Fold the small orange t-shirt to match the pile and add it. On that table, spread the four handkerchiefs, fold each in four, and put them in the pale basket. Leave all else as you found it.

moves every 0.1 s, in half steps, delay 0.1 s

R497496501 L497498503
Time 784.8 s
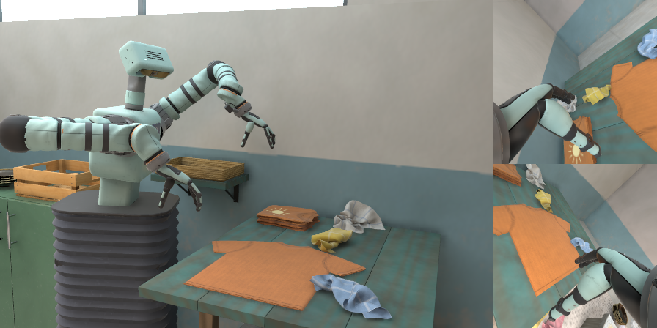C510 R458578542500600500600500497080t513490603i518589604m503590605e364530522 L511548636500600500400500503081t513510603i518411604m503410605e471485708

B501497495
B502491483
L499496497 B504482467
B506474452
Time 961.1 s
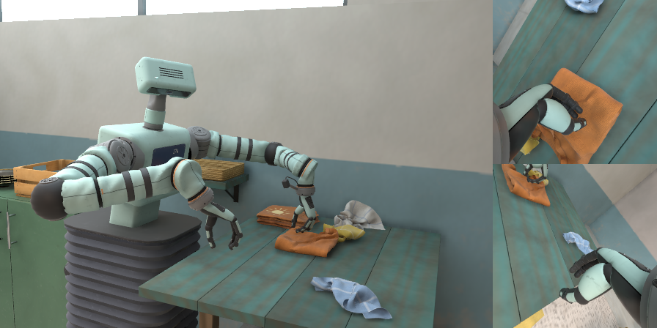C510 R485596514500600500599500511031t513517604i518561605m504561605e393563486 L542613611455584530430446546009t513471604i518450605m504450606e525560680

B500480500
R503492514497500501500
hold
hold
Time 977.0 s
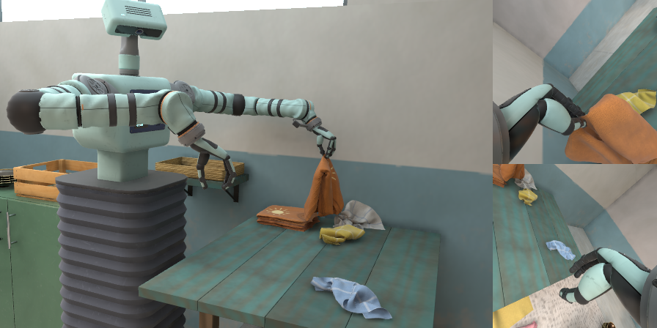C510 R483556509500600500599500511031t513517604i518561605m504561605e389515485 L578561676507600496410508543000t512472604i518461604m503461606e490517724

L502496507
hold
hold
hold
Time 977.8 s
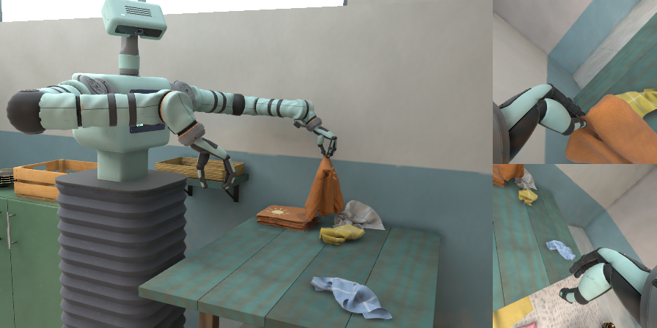C510 R483556509500600500599500511031t513517604i518561605m504561605e389515485 L579561677508600496409509540000t512472604i518461604m503461606e490517724

L496496499
hold
hold
hold
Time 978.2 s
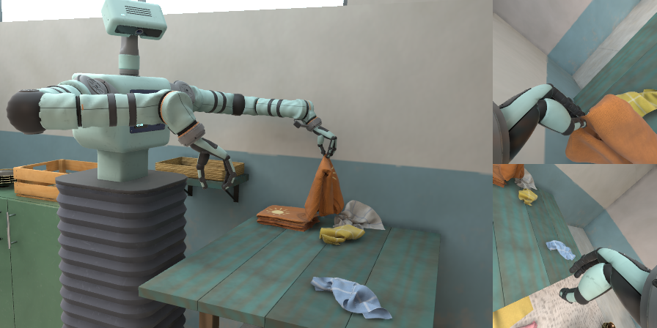C510 R483556509500600500599500511031t513517604i518561605m504561605e389515485 L578561677508600496409509540000t512472604i518461604m503461606e490517724

hold
hold
hold
hold
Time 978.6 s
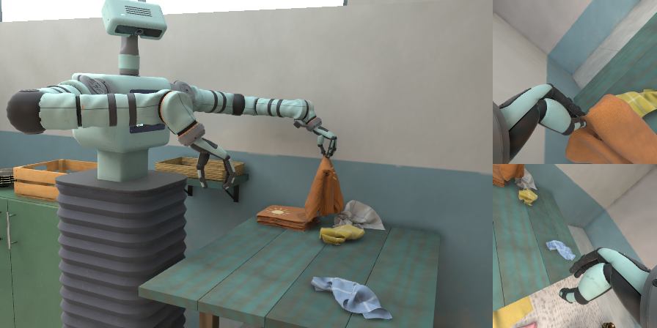C510 R483556509500600500599500511031t513517604i518561605m504561605e389515485 L578561677508600496409509540000t512472604i518461604m503461606e490517724

hold
hold
hold
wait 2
L497496486
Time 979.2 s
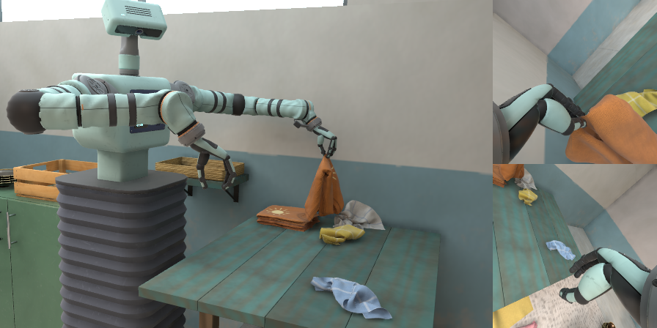C510 R483556509500600500599500511031t513517604i518561605m504561605e389515485 L578561677508600496409509540000t512472604i518461604m503461606e490517724

L496496471
L497494454
L495494440
L493496435
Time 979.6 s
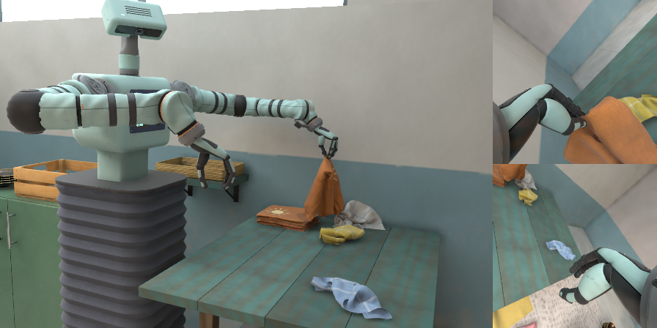C510 R483556509500600500599500511031t513517604i518561605m504561605e389515485 L578561667508600496409509540000t512472604i518461604m503461606e493518720

L493494435
L493494435
L492496437
L492496437
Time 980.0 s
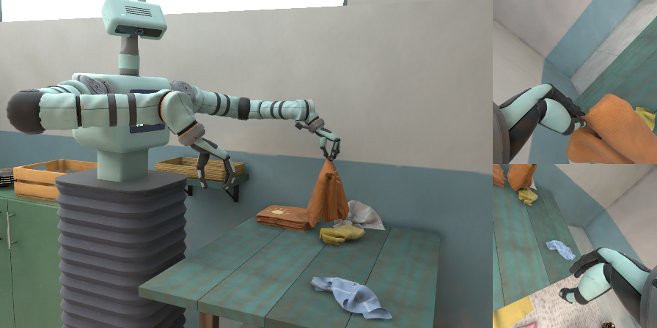C510 R483556509500600500599500511031t513517604i518561605m504561605e389515485 L577560653508600497409509540000t512472604i518461604m503461606e498521714

L492496437
L492496437
L491496436
L491496436
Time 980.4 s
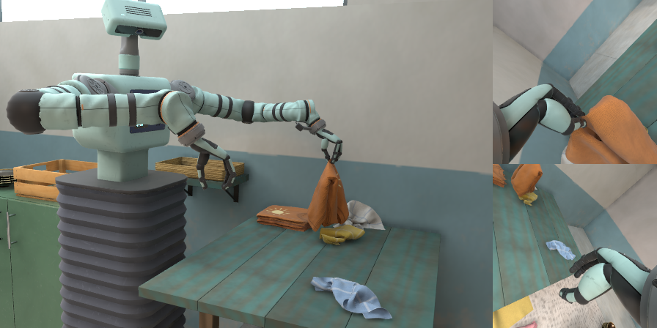C510 R483556509500600500599500511031t513517604i518561605m504561605e389515485 L576560638508600497409509540000t512472604i518461604m503461606e503524705

L491496436
L489496434
L488498431499500497500
L488500427
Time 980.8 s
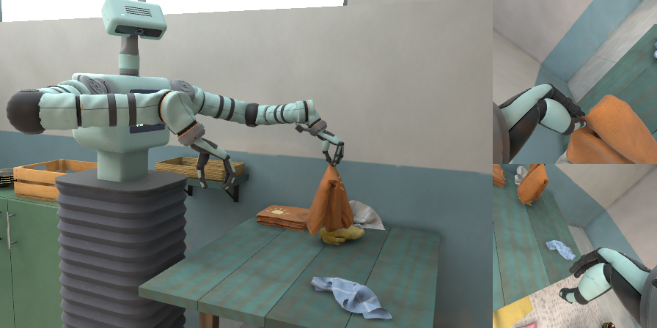C510 R483556509500600500599500511031t513517604i518561605m504561605e389515485 L574561623509600496409509540000t512472604i518461604m503461606e507526695

L487500422
L486502421499500497500
L486504421497500497500
L485504423
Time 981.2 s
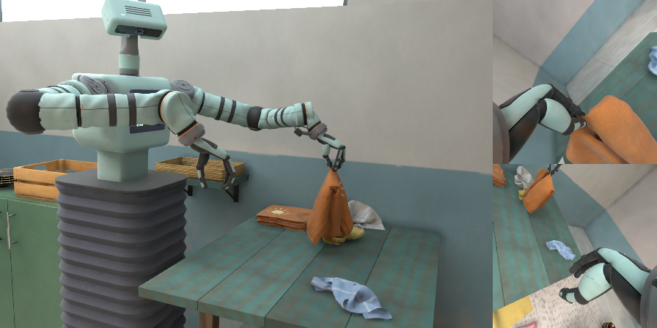C510 R483556509500600500599500511031t513517604i518561605m504561605e389515485 L572562605510599496409511540000t512472604i518461604m503461606e510528681

L485506428499500497500
L485506434
L486508443499500497500
L488508453
